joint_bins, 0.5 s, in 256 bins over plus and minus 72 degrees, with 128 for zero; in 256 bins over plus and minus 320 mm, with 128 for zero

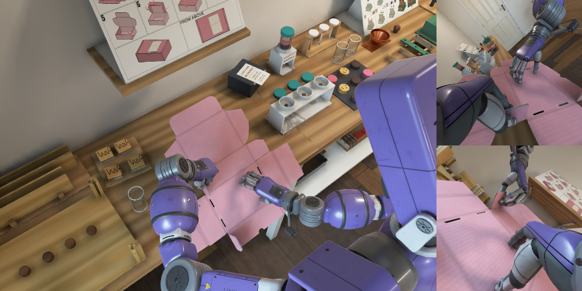R joints 19 25 -56 105 -46 -45 63, 429 -17 24, 60 1 -80, 75 35 56, 74, tips 14 3 125, 21 92 126, 4 93 125, -12 94 122. L joints 63 35 -54 77 88 -70 -66, 507 125 107, 12 0 -99, -1 100 0, 0, tips 15 -36 124, 21 -47 125, 3 -49 125, -13 -49 121. Torso joints 526. Base. Camera 25 455 1121, 46 -36 -81, -60 -80 2

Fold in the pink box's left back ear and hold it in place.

141 130 126 132 174 114 106 201 128 128 128 128 128 128 128 128 128 128 128 128 112 139 130 152 111 156 126 0 128 128 128 128 128 128 128 128 128 128 128 129 128 128 128 128
